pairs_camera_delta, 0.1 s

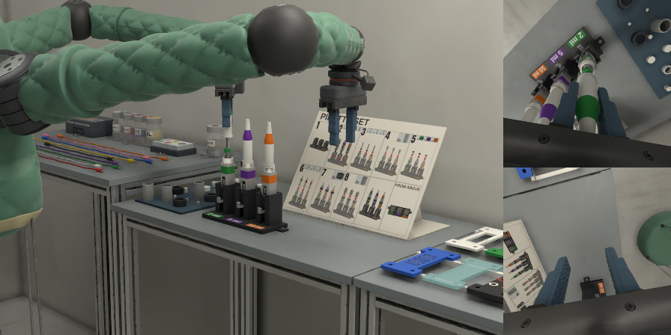R 203 -65 1861, 0 98 21, -71 15 -69, 46. L -64 -121 2207, 0 98 21, 13 -20 97, 23. Camera 591, 0 -98 -20

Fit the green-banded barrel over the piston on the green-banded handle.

R: position x=+0 y=+0 z=+0 | L: position x=+1 y=+22 z=+5 rotation rx=+0.0 ry=+0.0 rz=-0.1 grip=-23
